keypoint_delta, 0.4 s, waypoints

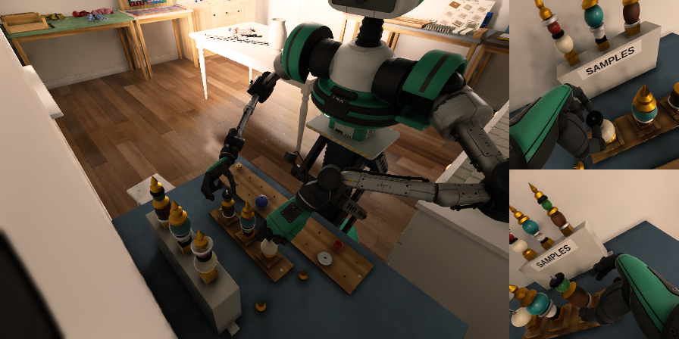R -103 620 595, 34 34 -88, -93 1 -36, 57, tips 15 11 125, 24 83 125, 6 82 125, -10 40 66, -21 39 60. L 44 570 403, -19 96 18, 75 3 66, 15, tips 17 -27 106, 17 -68 108, 6 -45 62, -10 -43 56, -22 -42 51. Base. Camera 702, 0 66 76, 100 -1 0

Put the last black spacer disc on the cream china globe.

R500500500504500502496500498t500500500m500500500r500500500l500500500 L500534500489499490511500510t500494498i500506498m500500500r500501500l500500500 B500500500
